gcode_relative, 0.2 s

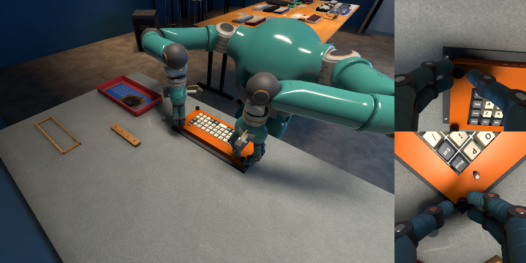R 510 -142 46, 0 -1 -100, 68 73 -1, 16, tips 0 -17 146, 12 16 147, -12 16 147. L 512 131 47, 0 0 -100, 2 -100 0, 15, tips 0 17 145, 12 -16 147, -12 -16 146. Base. Camera 889 248 501, -56 -45 -69, -63 77 1

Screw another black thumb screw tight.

T1 G91 G1 X0.8 Y-0.3 Z0.4 A0.1 B-0.1 C24.6 S15.2
T2 G91 G1 X1.0 Y0.3 Z0.1 A0.0 B0.0 C24.4 S15.2
